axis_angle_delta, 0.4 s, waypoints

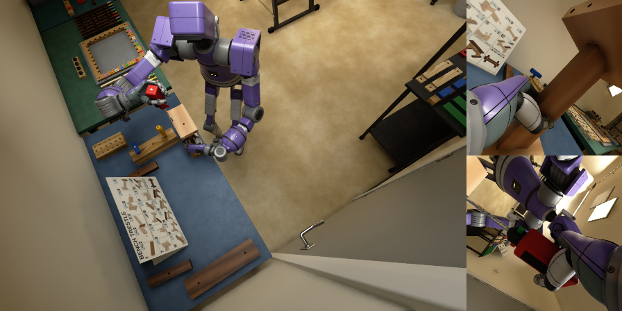R 401 -47 1328, 0 100 0, -100 0 1, 11, tips 18 23 123, 20 52 124, 5 47 122, -12 45 120. L 376 -69 915, -69 -70 -16, -69 71 -12, 13, tips 15 -24 124, 21 -52 126, 4 -51 125, -12 -50 119. Base. Camera 864 396 2111, -34 -15 -93, -25 97 -6

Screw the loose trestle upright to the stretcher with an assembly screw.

right position: -1.5 4.1 -0.8; rotation: 0.40 0.92 -0.01 2.2; gripper: 0.0; thumb: 0.1 1.5 -0.2; index: 0.0 -1.2 -0.4; ring: 0.1 0.0 0.0
left position: 0.0 0.0 -0.2; rotation: 0.48 -0.87 0.03 0.2; gripper: 0.0; thumb: 0.3 -5.3 -2.8; index: -0.3 3.8 -2.4; middle: 0.1 0.9 -0.5; ring: 0.1 0.5 -0.3
